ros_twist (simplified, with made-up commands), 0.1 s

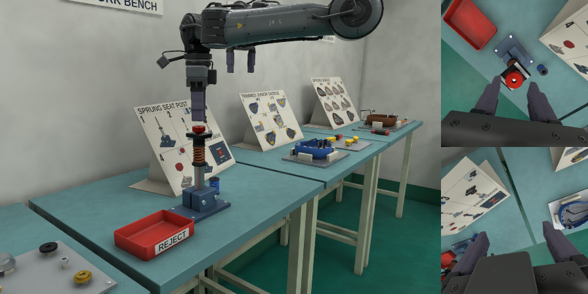R 571 -40 378, 0 0 -100, 0 -100 0, 94. L 293 350 264, 0 0 -100, 76 -65 0, 46. Base. Camera -397 822 376, 76 -60 -23, -62 -79 0

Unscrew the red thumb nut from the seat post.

right_twist: {linear: {x: 0.000, y: 0.000, z: 0.000}, angular: {x: 0.00, y: 0.00, z: 0.00}}
right_gripper: {position: 0.094}
left_twist: {linear: {x: 0.000, y: -0.001, z: -0.067}, angular: {x: 0.00, y: 0.00, z: -0.20}}
left_gripper: {position: 0.046}
cmd_vel: {linear: {x: 0.000, y: 0.000}, angular: {z: 0.00}}
